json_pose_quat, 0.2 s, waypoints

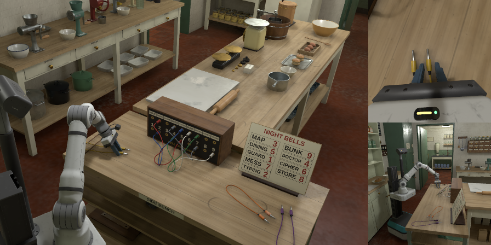R 499 399 15, 34 -36 -87, -72 -69 0, 27. Base. Camera -282 -1109 1297, 53 65 -54, 80 -60 6
{"arm": {"position": [0.499, 0.399, 0.015], "rotation": [0.101, 0.889, -0.380, 0.235], "gripper": 0.027}, "base": [0.000, 0.000, 0.000]}

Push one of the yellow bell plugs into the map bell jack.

{"arm": {"position": [0.499, 0.399, 0.013], "rotation": [0.102, 0.889, -0.380, 0.234]}}
